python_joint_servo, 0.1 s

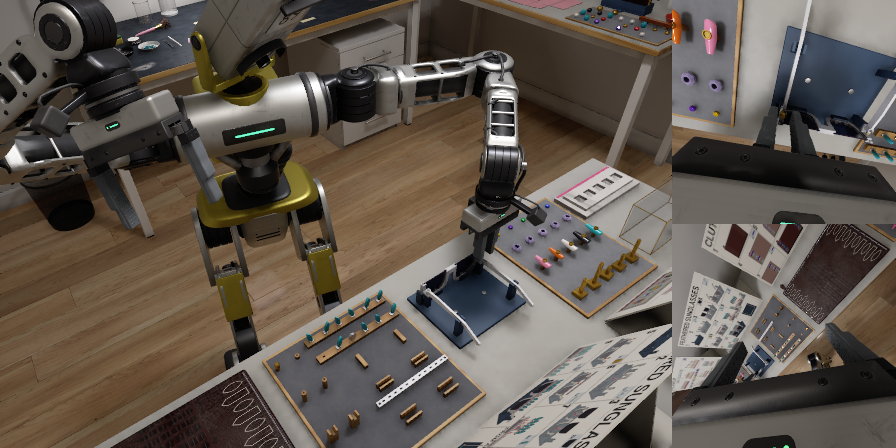R joints 123 41 -72 95 -75 103 -93, 431 -152 433, 40 19 -90, -36 -87 -34, 110. L joints 88 87 -94 119 86 -84 48, 341 385 78, 1 0 -100, 28 -96 0, 18. Torso joints 345. Base. Camera 935 -95 799, -72 21 -66, 32 94 -5
right.servo_j([2.140, 0.713, -1.262, 1.661, -1.308, 1.803, -1.627])
right.gripper.move(0.110)
left.servo_j([1.535, 1.523, -1.647, 2.075, 1.509, -1.464, 0.841])
left.gripper.move(0.018)
torso.move(0.345)
base.move(0.000, 0.000, 0.000)

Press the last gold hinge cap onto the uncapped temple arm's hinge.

left.servo_j([1.574, 1.518, -1.593, 2.086, 1.555, -1.545, 0.854])
